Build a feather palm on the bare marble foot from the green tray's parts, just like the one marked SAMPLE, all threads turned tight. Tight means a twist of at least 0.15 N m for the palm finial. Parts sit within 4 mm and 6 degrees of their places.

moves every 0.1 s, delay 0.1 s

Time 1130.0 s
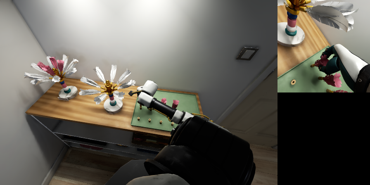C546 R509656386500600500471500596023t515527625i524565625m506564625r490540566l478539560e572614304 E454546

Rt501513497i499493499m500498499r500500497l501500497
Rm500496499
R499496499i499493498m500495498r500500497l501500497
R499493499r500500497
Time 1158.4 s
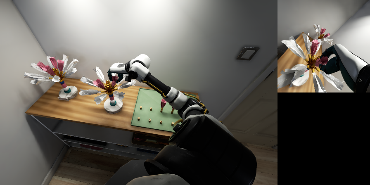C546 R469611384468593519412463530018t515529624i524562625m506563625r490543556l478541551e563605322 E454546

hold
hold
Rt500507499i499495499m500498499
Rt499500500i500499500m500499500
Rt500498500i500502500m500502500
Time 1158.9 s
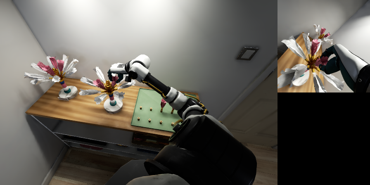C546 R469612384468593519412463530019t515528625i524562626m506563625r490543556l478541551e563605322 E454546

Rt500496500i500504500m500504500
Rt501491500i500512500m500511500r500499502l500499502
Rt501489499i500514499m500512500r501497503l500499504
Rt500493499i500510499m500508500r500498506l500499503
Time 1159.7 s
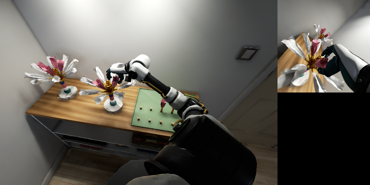C546 R468612384468593519412463530044t515517625i524576626m506576625r490540562l479539558e563605322 E454546

R501494498r500500502
R503489497r500500502l500500501
R505484496500499499500r500500502
R508481495500497498500r500500502
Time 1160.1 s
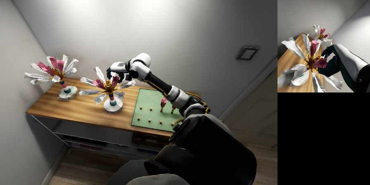C546 R470608383468593519412464530043t515518624i524576625m506576625r490540565l479539559e566601323 E454546

R511480495499494497500
R515485496498490496500
R519490497498486494500
R522496497498484493500
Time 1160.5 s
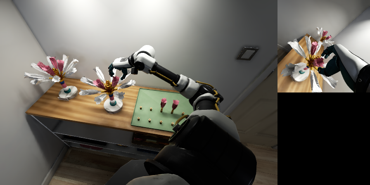C546 R476602382472595513406470518043t515518624i524576625m506576625r490540566l479539559e575585328 E454546

R525501497498483493500
R528507496498482493500
R530511495498482493500
R532515495498482493500
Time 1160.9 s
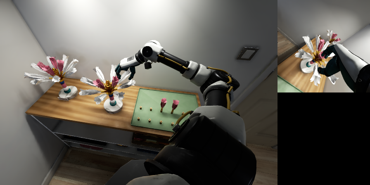C546 R488605380479598505402480494043t515518624i524576625m506576625r490540566l479539559e581572329 E454546

R535518495498481494500
R537521495499481494500
R541524496499482494500
R542526497500483495500
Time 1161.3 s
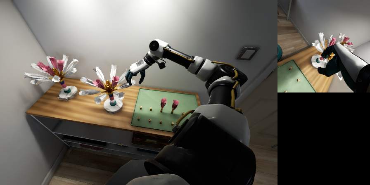C546 R504615379487599499406488469043t515518624i524576625m506576625r490540566l479539559e583567329 E454546

R544529497500483495500
R545529498501483495500
R545529498501484496500
R545530498502485496500
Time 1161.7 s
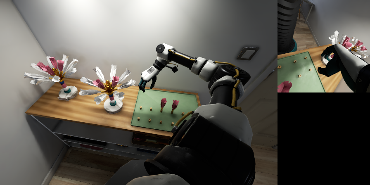C546 R523627379493600497415493448043t515518624i524576625m506576625r490540566l479539559e584567328 E454546

R545530498502485496500
R543527497502486496500
R540525497502487497500
R532519497502490497500
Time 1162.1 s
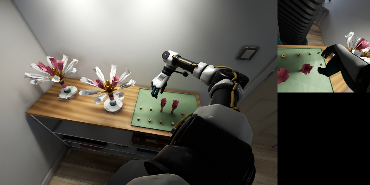C546 R543641378498600499429499430043t515518624i524576625m506576625r490540566l479539559e584571327 E454546

R522513497501493498500
R512506497501496499500
hold
hold
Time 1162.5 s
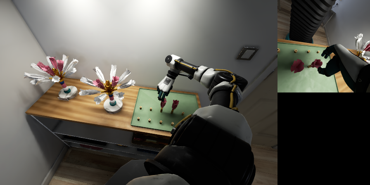C546 R548644378499600500432500427043t515518624i524576625m506576625r490540566l479539559e584573326 E454546

R499498499500500499500
hold
hold
hold
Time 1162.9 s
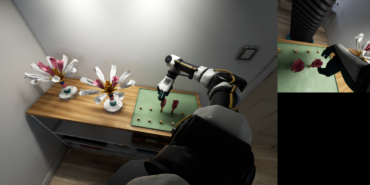C546 R548644378500600500432500427043t515518624i524576625m506576625r490540566l479539559e584573326 E454546

R499502498t500504500i500498500m500499500
R499507498t500508499i500496499m500496499r500500498l500500498
R500514498t500504500i500498500m500498500r500500499l501500500
R500518499t500498500i500501500m501500500r500500501
R499520498i500501500r500500501l500500501
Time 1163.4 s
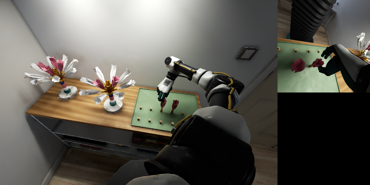C546 R548649378500600500432500427035t515523624i524573625m506573625r490540565l479539559e582580325 E454546

R499518498i500501500m500501500r500500501
R500512499
R500507499
hold
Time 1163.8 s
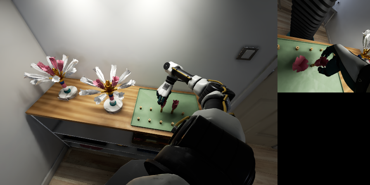C546 R548656378500600500432500427040t515519624i524574625m506574625r490540566l478539559e579586324 E454546

hold
hold
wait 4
Rt500505500i500495500m500496500
hold
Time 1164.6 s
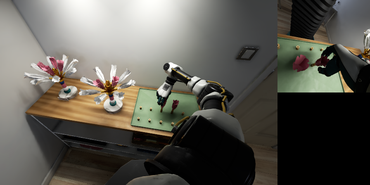C546 R548656378500600500432500427040t515519624i524574625m506574625r490540566l478539559e579586324 E454546

Rt500505500m500496500
Rt500504500i500495500m500496500
Rt500504500i500495500m500496500
Rt500504500m500496500
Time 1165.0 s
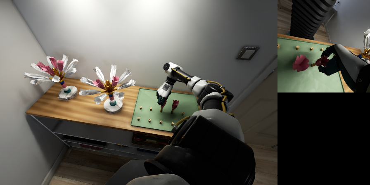C546 R548656378500600500432500427028t515525624i524568625m506569625r490540566l478539559e579586324 E454546

Rt500504500i500495500m500496500
Rt500504500i500495500m500496500
Rt500499500i499500500m500496500
Rt500501500i500499500m501500500
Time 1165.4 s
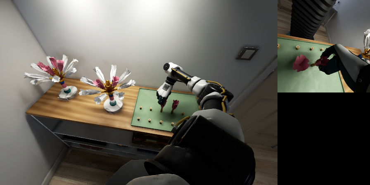C546 R548656378500600500432500427022t515527625i524564626m506565625r490540566l478539559e579586324 E454546

R499498498t500507498i499497499m500499499r500500499
Rt501514496i499493498m500497498r500500497l501500497
Rt501512497i499494498
Rm500495498r500500497
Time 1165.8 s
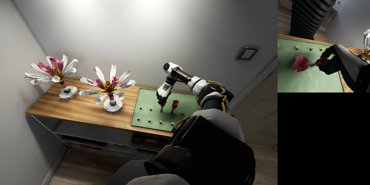C546 R548656378500600500432500427020t515529624i524564625m506564625r490540564l479539558e579586324 E454546

R500496499r500500497l501501497
R500494499i499494499
R499490498r500500497
R499485498t502510498r500500497l500500498
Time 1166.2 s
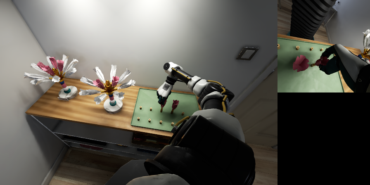C546 R548655378500600500432500427019t515529624i524563625m506564625r490540561l479540555e580584324 E454546

R497478499499501500500t502511497i499494498l500500498
R493472500498504500500r500501497l500500498
R486467501496507499500i499493498l500501498
R478463501494511499500t501511497
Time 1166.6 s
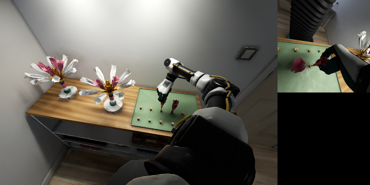C546 R545644379501600497428499430019t515530624i523563625m506564624r490541557l479540552e582577326 E454546

R469461502492514498500m499495499r499501499
R464460503491516498500t501512497l500501499
R460461503491516498500m500495498r499501499
R459460503491516498500t502513497i499492498r500502499
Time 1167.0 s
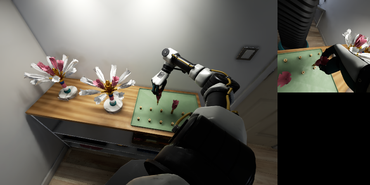C546 R534630380502599487417494445018t515530624i523563626m506563625r490541557l478541551e578577329 E454546

R457460503491517498500m500495498
R458461503491517499500t502513496
R458462504492517499500
R458462505492518498500
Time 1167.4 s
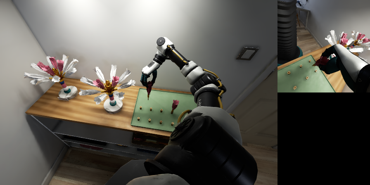C546 R516614381499596474406490467018t515530624i524563626m506563625r490543556l478542551e569581333 E454546

R458464506492518498500
R458466508492518498500
R459470513493518499500
R461475518494519499500
